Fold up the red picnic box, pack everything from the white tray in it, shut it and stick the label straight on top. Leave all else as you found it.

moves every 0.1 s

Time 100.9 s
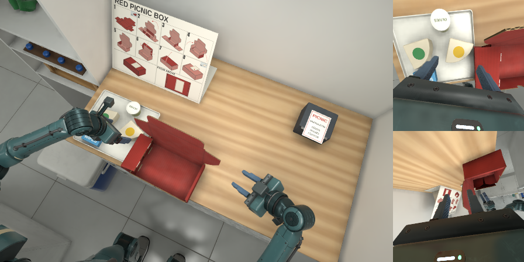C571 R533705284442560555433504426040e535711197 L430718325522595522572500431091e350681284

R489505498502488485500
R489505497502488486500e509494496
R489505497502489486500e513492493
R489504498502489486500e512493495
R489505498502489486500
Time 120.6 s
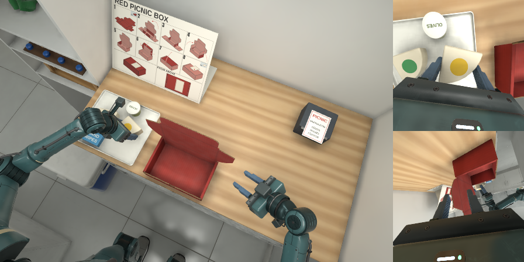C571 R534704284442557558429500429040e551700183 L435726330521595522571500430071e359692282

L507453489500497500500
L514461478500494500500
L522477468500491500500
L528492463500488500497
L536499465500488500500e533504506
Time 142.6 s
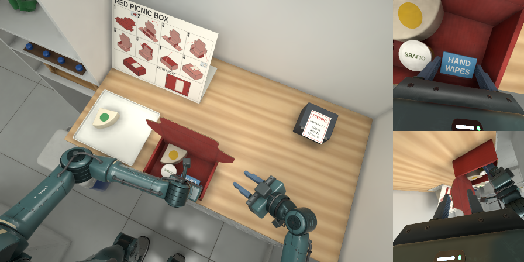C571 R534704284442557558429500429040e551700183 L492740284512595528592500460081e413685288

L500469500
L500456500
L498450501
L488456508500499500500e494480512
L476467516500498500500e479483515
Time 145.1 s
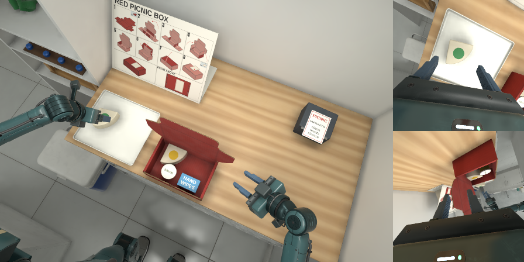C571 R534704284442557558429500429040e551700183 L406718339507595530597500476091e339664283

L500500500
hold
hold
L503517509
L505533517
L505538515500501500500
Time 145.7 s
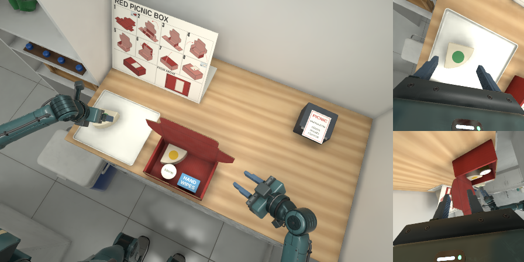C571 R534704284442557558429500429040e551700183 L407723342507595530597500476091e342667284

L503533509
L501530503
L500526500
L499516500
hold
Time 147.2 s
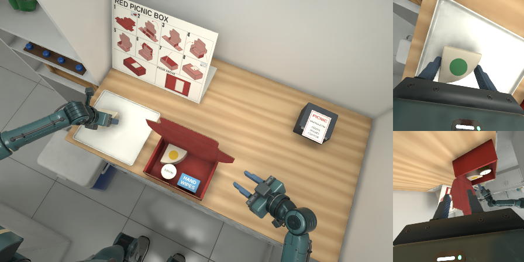C571 R534704284442557558429500429040e551700183 L408739345507595530597500475079e345672284

L500500500500500500497
hold
L500500500500500500497
hold
L500500500500500500497
hold
L500500500500500500497
L500498500500500500497
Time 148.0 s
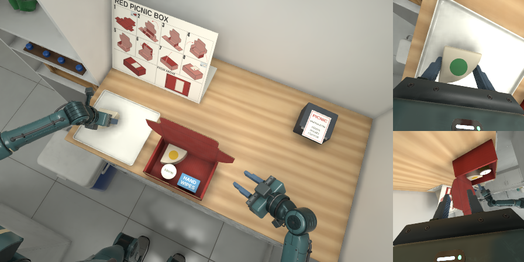C571 R534704284442557558429500429040e551700183 L408739345507595530597500475072e345672284

L500485500500500500497e497490502
L500468500
L500454499500500500497
L502449497
L512452490500501500500
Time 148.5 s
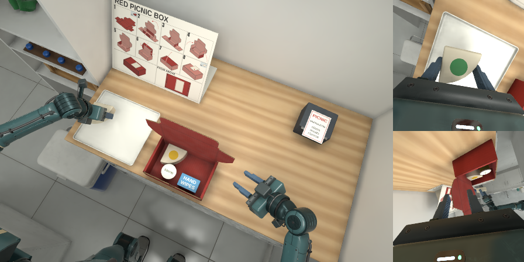C571 R534704284442557558429500429040e551700183 L408722344507595530597500475072e343666285

L523463480500502500497
L534479471500503500500
L539492467500504500500
L542499465500504500500
L543500465500504500500e525507512
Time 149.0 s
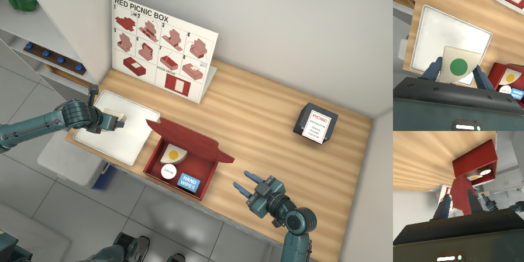C571 R534704284442557558429500429040e551700183 L426712330509595530595500470072e350666290

L543500465500504500500e530506513
L544500466500504500500e533508512
L545501468499504500500e540507512
L547501471499504500500
L549500474500504500500
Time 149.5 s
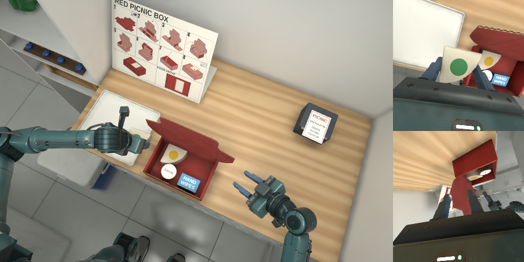C571 R534705284442558558429500429040e551700183 L450712313511595528593500463072e370670297

L550500476500504499500
L550500478500504499500
L550501479500504500500
L551501480500504500500
L552500479500504500500e551496493
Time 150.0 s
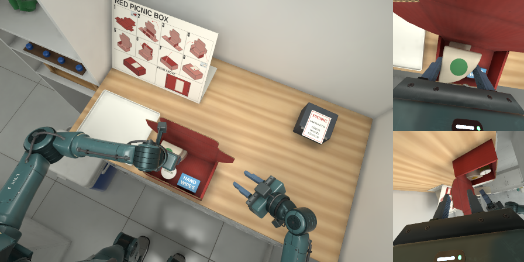C571 R534704284442558558429500429040e551700183 L475713303513595527590500457072e397672298

L551500479500504500500
L547500481500504499500
L529500488
L510500496
L500500500
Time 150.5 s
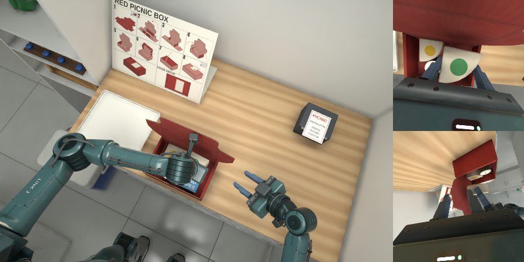C571 R534704284442557558429500429040e551700183 L497713295515595527588500452072e415671294

hold
hold
L500499500
L501506502
L503518506
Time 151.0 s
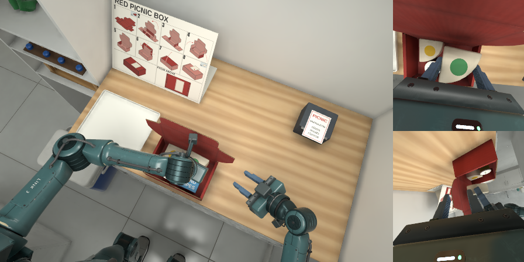C571 R534704284442557558429500429040e551700183 L497713295515595527588499452072e415671293

L504528509
L504531510
L503530507
L502527504
L501525501e501508496
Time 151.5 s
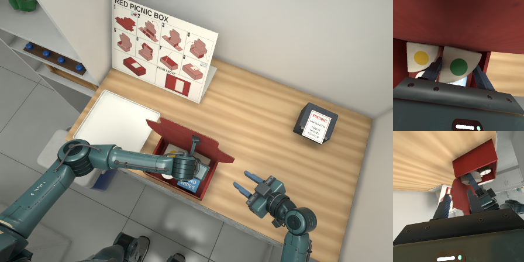C571 R534704284442557558429500429040e551700183 L498729299515595527588500452072e415678291

L500524500e501508496
L500520500e501508496
L500516500e501506497
L500510500500500500507
hold
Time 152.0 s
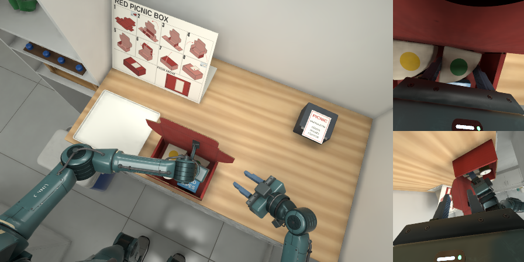C571 R534704284442557558429500429040e551700183 L498739299515595527588500452072e416681289

hold
L500500500
L500492500
L500478500
L495464499
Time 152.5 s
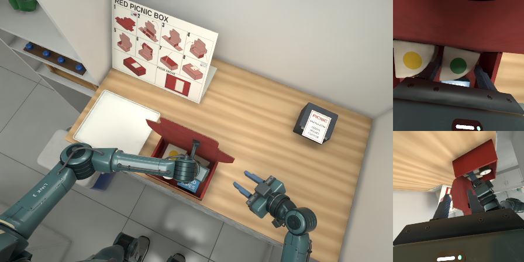C571 R534704284442557558429500429040e551700183 L499735299515595527588500452079e415680290

L487457498
L476459497
L463467496e470487515
L457475497497497499497
L457482501493493498500
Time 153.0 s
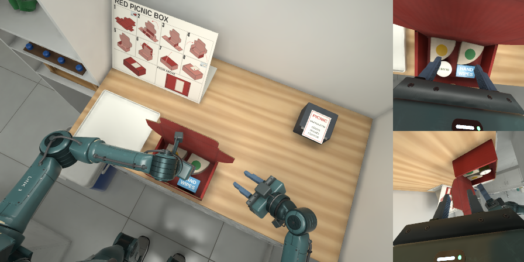C571 R534704284442557558429500429040e551700183 L484716297516595526588498453077e402673296

L462489505489490497497
L470495508486489497497
L476498509486488496497
L479499509486488496496
L479499508486488496500
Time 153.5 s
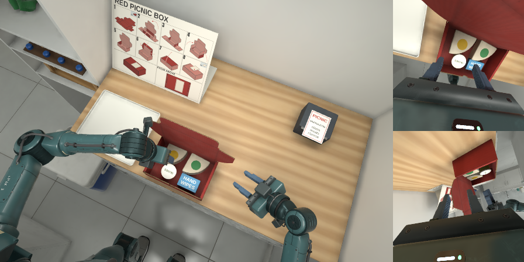C571 R534704284442557558429500429040e551700183 L468712301519598507595483474069e385676297

L479499509486488496497
L479498510486488496500
L480498509486488496496
L480498509487488495500
L480498509487488495497
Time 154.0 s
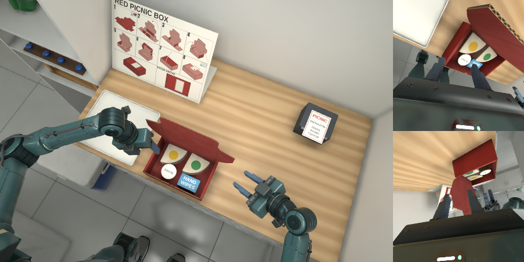C571 R534704284442557558429500429040e551700183 L457712305529595487596471502062e371678294

L480498510486488496500e477499495
L480498510486489496496
L480497510486489496500
L480497510486488496497
L480497510487488495500
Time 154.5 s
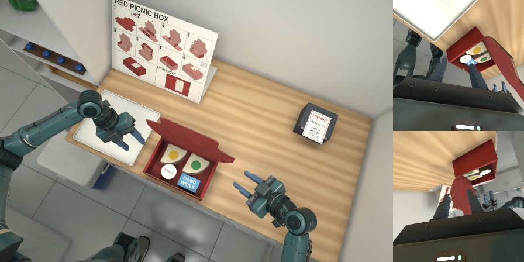C571 R534704284442557558429500429040e551700183 L446710310541587471590468531052e360678290

L480497510487488495496
L481497511486488496500
L483497511486488496497
L486497512487489496500
L488497513487489496500
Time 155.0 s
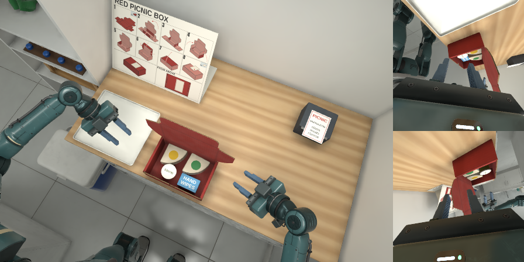C571 R534704284442557558429500429040e551700183 L436709316556574462577471557045e352679286

L491497514486488496496
L494497516486488495500
L498498517486488495500
L503497518486488496500
L507497519487489496500
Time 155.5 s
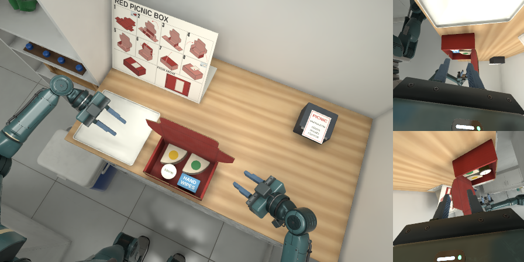C571 R534704284442557558429500429040e551700183 L434707325570558459559483579041e353681286

L510497521487489496500
L511498522486488496500
L512498522486488495500
L509498517490490496500
hold
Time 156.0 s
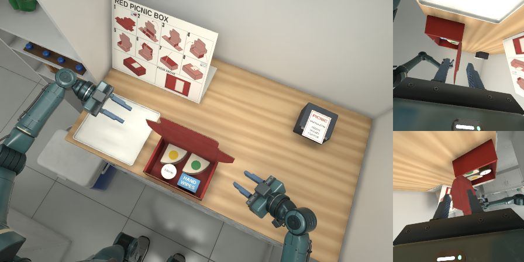C571 R534704284442557558429500429040e551700183 L439706336583543463541500591041e361683288

hold
L500500500500500500500
hold
hold
R499500508500494500500 L520500492499501501495
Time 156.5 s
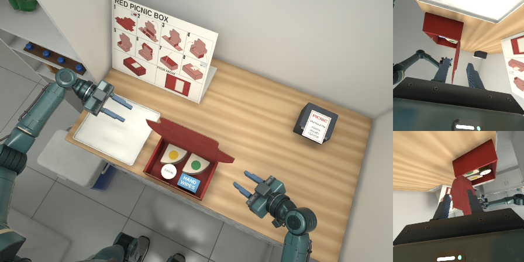C571 R534704284442557558429500429040e551700183 L439706336583542464540500592041e361683288

R498500515499487500496 L538500484498503501489
R499500518499484501500 L545501481
R499501517499484501500 L540501483499501501492e516503503
R497500517499484501500 L536500482e514502503
R496499517500485501493 L532499484
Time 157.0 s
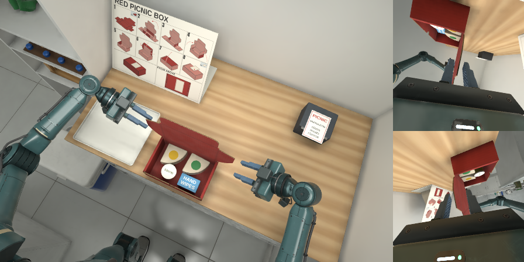C571 R533705292428557539451498413036e551695202 L460706328581542460543503590022e370685290

R489500518502488504500 L520500490
R480500517503491507493
R472500516504496510500
R471499514505499511500 L499500500
R481501508503501507500
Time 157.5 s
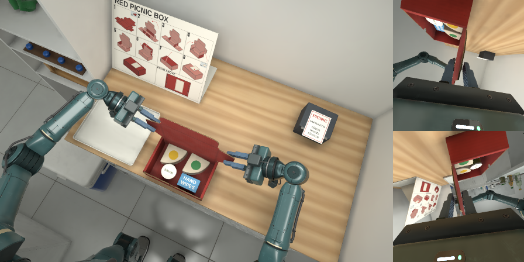C571 R522705301416544531464497407022e544695214 L465706325581542460543503590022e372686290

hold
hold
R501500500500500500478 L500500500500501500478
R500500500
hold
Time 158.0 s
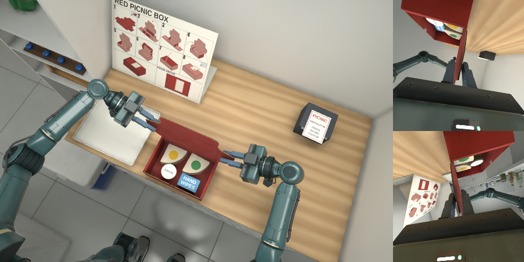C571 R520705302415542532463497407012e543696214 L465706325581542460543503590013e372686290

hold
hold
hold
R500500500500501500500 L500500500500498500500
R499500500500507500500 L501500500500492500500
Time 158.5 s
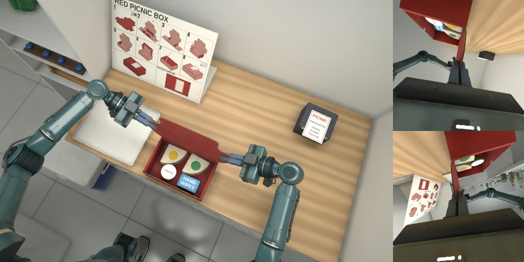C571 R520705302416542534462497408002e543696214 L465706325582542462541503591002e372686290

R499500500500514500500 L501500499501486500500
R498500500501517499500 L501501498501483500500
R497500500501517499500 L501501498501483500500
R497500501500517500500 L502501499501483500500
R497500501500518500500 L502501499501482500500
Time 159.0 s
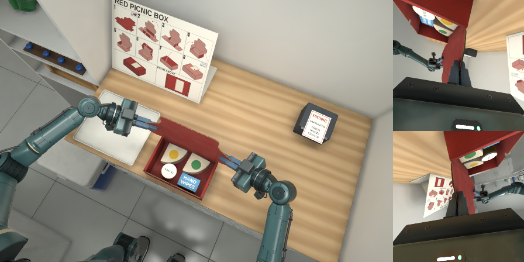C571 R520704301429543556438499422002e543704201 L465706325589543486515501599002e359689284

R498500500501518500500 L502502499501482500500
R498500500501518499500 L501502499501482500500
R497501501500517500500 L501502499500482500500
R497501501500517500500 L501502499500483500500
R497500501500515500500 L502503499500485500500
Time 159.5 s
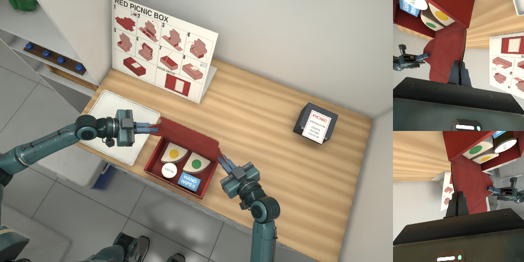C571 R519704301453542578414500448002e540709189 L465705323589542519480500598002e350687280

R497500501500512500500 L506501496500489500500e505518490
R497500501500511500500 L505501497500490500500e520546474
R497500501500507500500 L501503499500493500500e521545472
L499503500499497500500
hold
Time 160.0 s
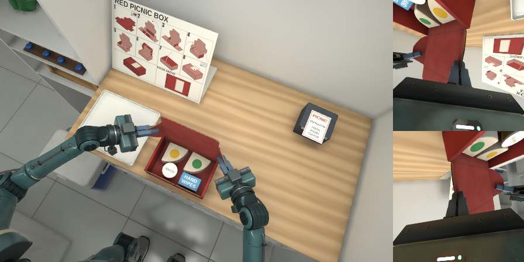C571 R519704301464542583408500460002e537712186 L466705323586542530467500594002e355701271

hold
R496501501500507500500e486509500 L503502498500493501500e523529478
R495501500500514500500e470518501 L503503497500486501500e545552455
R494500500500516500500e459522504 L502503496500483500500e556552445
R495500500500515501500e457519507 L501504497499484500500e553536450
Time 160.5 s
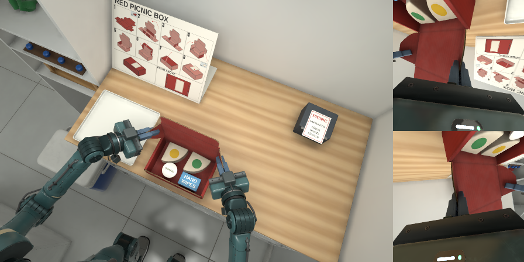C571 R518704300482542589402501479002e526718186 L466705322578542547448499586002e370716257

R497500501500510501500e472511505 L501504499499490500500e534519469
hold
R499500501
R499500501500500500522 L501504500499500500522
hold
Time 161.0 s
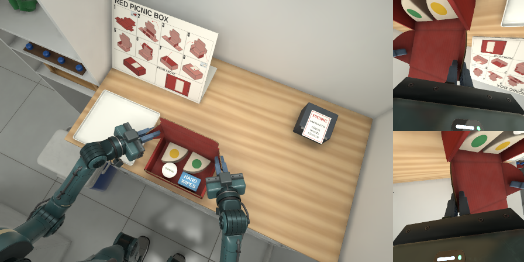C571 R517704300487542590401500485006e519721187 L466705322575542551444500583008e379721249

hold
hold
R501500498500498500508 L498500499500501500508
R506499490499493500500e504499495 L487498497500508500500e489498500
R512497480499487500507e513496488 L474496495500515500507e480496502
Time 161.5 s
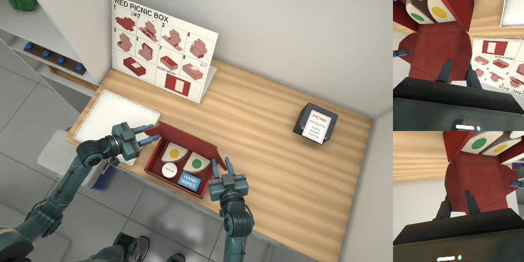C571 R519704298481543588402500479036e520720186 L463705321579542545450500587037e377721249

R513496475500483500500e525491483 L470495495500519500500e471491508
R514496477500482500503 L474495497501520500500e470487515
R512498487499482500500 L485497503501520500500
R510499498498483499500 L495499509500520500506
R508501505497483498500 L501501513499520500500
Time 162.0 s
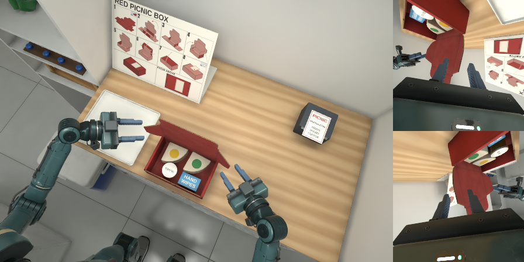C571 R526703291455545577414501449041e534714182 L454704322589542514484500599045e366714258

R508502508497483497504 L503501514500519500500
R508502509497483497500 L502501513500519500500
R508502509497483497500 L502502513500520500504
R508502509497483497500 L502502514500520500500
R508502509497483497504 L502502514500519500503
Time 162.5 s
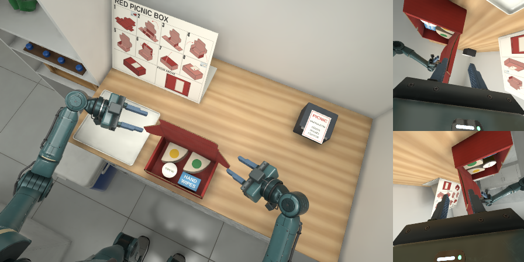C571 R530704295436552557435502424049e543705197 L455705330589542481521500598052e372705275

R508502509497484497500 L502502514500519500500
R509502509497484497500 L501501513500518500500
R509502509497483497500 L501501508500511500500
R509501508497484498500 L500501503
R505500504498491499500
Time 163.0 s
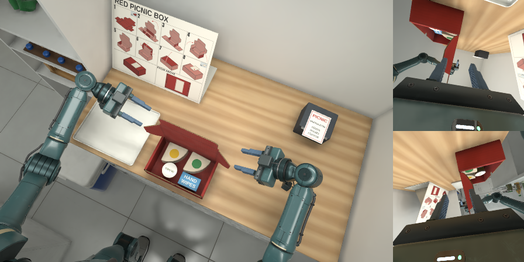C571 R534704300425557533460500408049e546693214 L455706334583542463540500591052e382695286

R502500501499497499503
hold
hold
hold
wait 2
R491500499502501499500 L506500494503500499500
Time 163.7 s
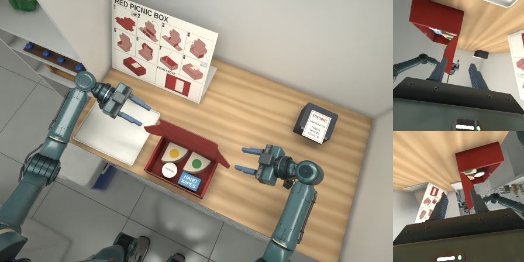C571 R534704300425557532460500408052e546692216 L455706334583542464540500592052e381695286

R483500498505501499500 L511500487505501498500
R479500494506500504500 L510500481
R478500493506500509500 L509501479
R473501501505500511500 L517502480
R471501510504500509500 L526502484
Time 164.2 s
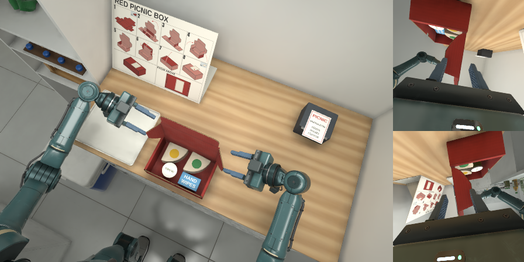C571 R525704298421549537459505409053e542700210 L459706326583542465541496591053e381701281

R475501514500500506500 L526502490498500501500
R481501512497500504500 L520501494496500502500
R487500508497500502500 L514500496497499501500
R489500505499500500485 L512499494499499500486
R487499504 L511500491
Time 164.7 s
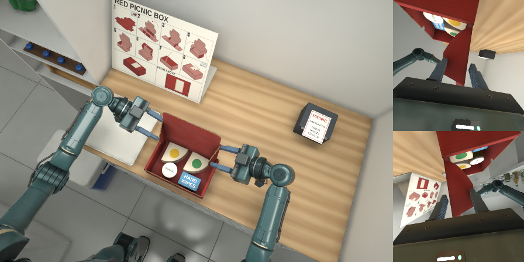C571 R514705303417542536460500408050e537702214 L471706321583542463541500591052e386702281

R485500504500500500475 L512500491500500500473
R485501506 L514500493
R486500508500500500480 L515500496
R490500509 L510500498500500500497
R493500507500500500491
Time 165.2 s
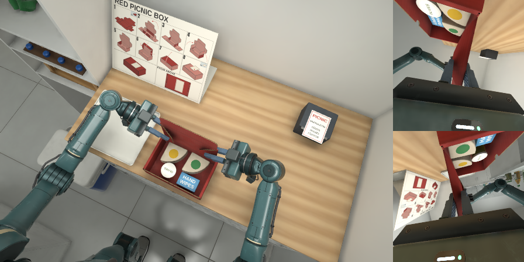C571 R507704306417542536460500408013e535702216 L477706318583542463541500591023e390702280

R496500504500500500493 L500500500
R497500501
hold
hold
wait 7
R500500499500500500527
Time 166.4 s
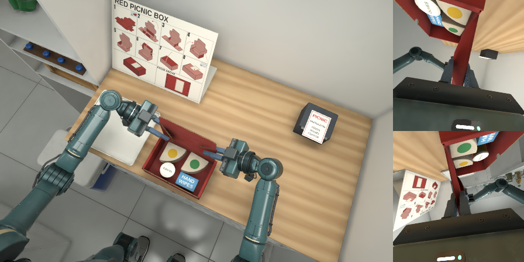C571 R506704307417543537460500409008e534702217 L477706318583542463541500591024e390702280

R503500495
R507500491
R508500493
hold
hold
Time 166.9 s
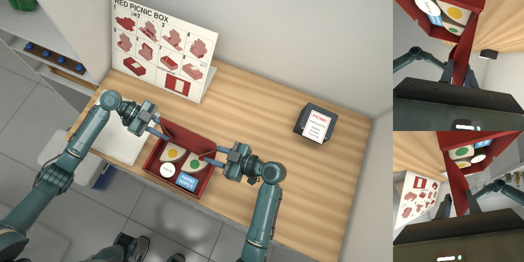C571 R509704304417542537460500408035e535703214 L477706318583542463541500591024e390702280

hold
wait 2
R507500494500500500513
R517499487500500500509
R530496485500500499500
R537490490500500498485
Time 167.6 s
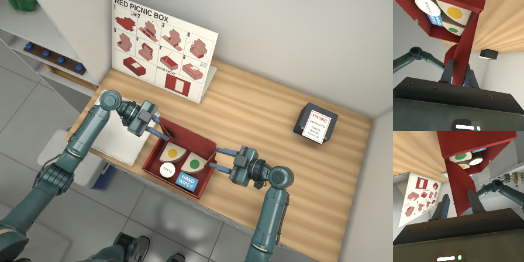C571 R515704300417543536460500408044e539702212 L477706318583542463541500591024e390702280

R532479506500500494500
R520471521500500489486
R510467528500501485500
R503468528500502484500
R490473523501502484500
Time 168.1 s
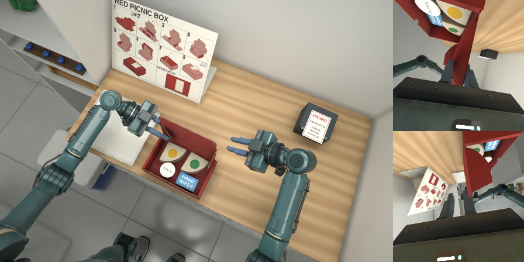C571 R525691308426556537460508409021e544687223 L477706318583542463541500591024e390702280

R478480518501502483500
R471483516501503482500
R470483515501503483500
R465485515500502484500
R461488517499502486500
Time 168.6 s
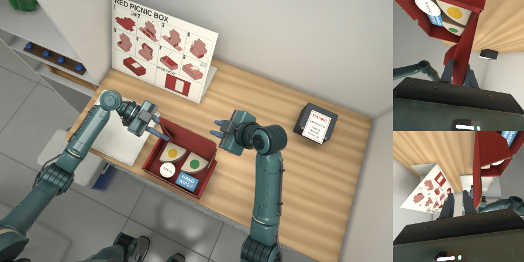C571 R512680317449575541460522411021e540679233 L477706318583542463541500591024e390702280

R456493518499502490500
R454498517499502494503
R454501517499502496500
R457501516499501496500
R473500510
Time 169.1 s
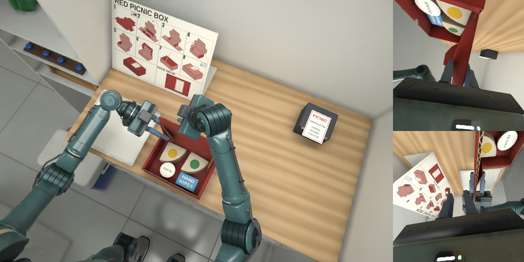C571 R486678327463583541461526412024e526674245 L477706318583542463541500591024e390702280

hold
R501500500
R501500500
hold
hold
R499500500499501500500 L501500501500501500490
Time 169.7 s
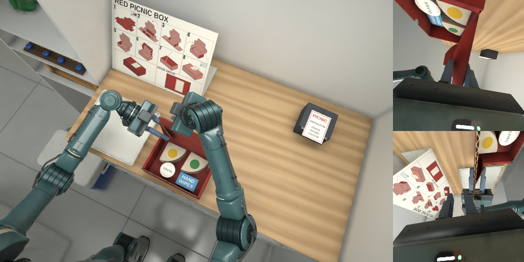C571 R484678328463584541461526412024e525673246 L477706318583542463541500591024e390702280

R498500500499502500500 L501500502500502500490
R498500500500502500500 L502500501500502500490
R497500498500501500506 L501500499500501500493
R493502489499501498500 L501500498500500500493
R489504479499501497500e505508494 L500500499500500500495
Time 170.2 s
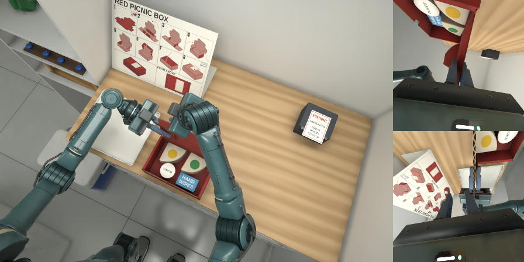C571 R482678327465584541459525412030e524674246 L478706319582542461543500590009e391701281

R488510476499501498500
R490517479
R492527484
R495533491
R499525497
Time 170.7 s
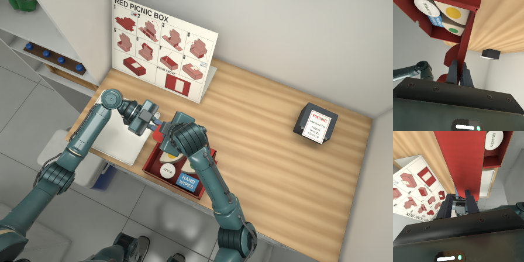C571 R477685316467585541459526413030e527682240 L477706318582542461544499590008e391701281

L500500501499499501527
R500504500 L494500501
L486500502500500500539
L479500503500500500500
L475501506500500500514
